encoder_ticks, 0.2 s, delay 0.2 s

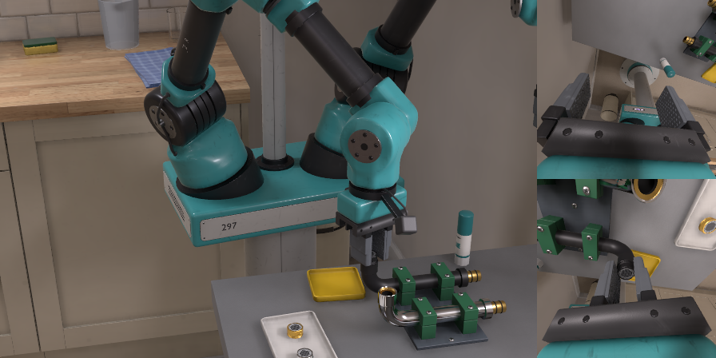R joints -23 40 105 -26 47 -150, 600 -62 98, 0 0 -100, 23 -97 0, 23. L joints -9 21 98 -22 66 19, 585 290 261, 0 0 -100, 0 -100 0, 94. Camera 1587 -550 730, -86 28 -42, 32 95 -2
1782,2505,3239,1756,2577,338,23,1944,2285,3166,1800,2796,2265,94

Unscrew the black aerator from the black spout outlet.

1781,2505,3239,1756,2577,144,0,1944,2286,3166,1800,2796,2265,94
